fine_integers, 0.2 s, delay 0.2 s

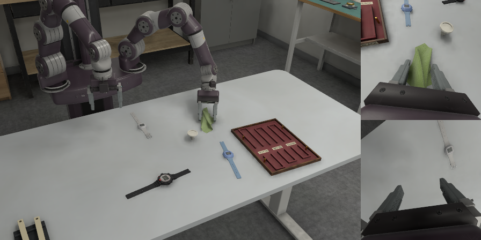R 409 -70 167, 0 0 -100, 34 94 0, 94. L 494 346 19, 59 -39 -71, -56 -83 -1, 54. Base. Camera 1540 -401 869, -72 42 -56, 50 87 1
40865,-7025,16722,-5406,-30929,26,9400,49389,34606,1858,26024,-7969,10719,5430,0,0,0

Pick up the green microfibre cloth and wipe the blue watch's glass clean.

40913,-6973,16747,-5404,-30920,47,9400,49378,34491,995,25996,-7874,10479,3451,1,3,1
